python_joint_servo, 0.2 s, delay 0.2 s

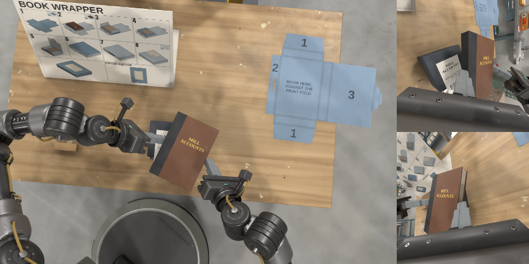R joints 56 11 -58 104 -67 -36 -55, 509 96 149, 30 67 -68, 54 -70 -47, 0. L joints 32 59 -28 130 -66 -15 -36, 467 249 148, 43 -56 -70, -1 -78 62, 0. Torso joints 805. Base. Camera 489 115 1270, 6 6 -100, 66 -75 0
right.servo_j([0.982, 0.192, -1.018, 1.823, -1.167, -0.621, -0.965])
right.gripper.move(0.000)
left.servo_j([0.555, 1.026, -0.489, 2.265, -1.153, -0.258, -0.622])
left.gripper.move(0.000)
torso.move(0.805)
base.move(0.000, 0.000, 0.000)

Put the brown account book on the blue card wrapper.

right.servo_j([0.980, 0.189, -1.018, 1.825, -1.161, -0.618, -0.968])
left.servo_j([0.552, 1.025, -0.486, 2.267, -1.145, -0.255, -0.625])
base.move(0.000, 0.000, -0.034)
